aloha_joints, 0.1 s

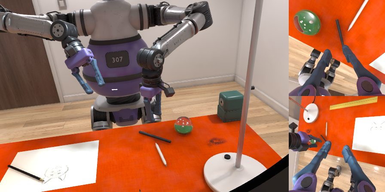R joints 106 35 -107 103 -98 49 -93, 568 -79 224, 45 37 -81, -10 -88 -46, 33. L joints 94 18 -110 73 99 -73 101, 571 113 88, 0 -1 -100, 75 -66 0, 32. Torso joints 187. Camera 1262 24 498, -90 8 -43, 12 99 -8
[1.632, 0.319, -1.918, 1.269, 1.735, -1.274, 1.767, 0.32, 1.854, 0.611, -1.869, 1.796, -1.715, 0.849, -1.632, 0.33, 0.187]

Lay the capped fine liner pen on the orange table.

done
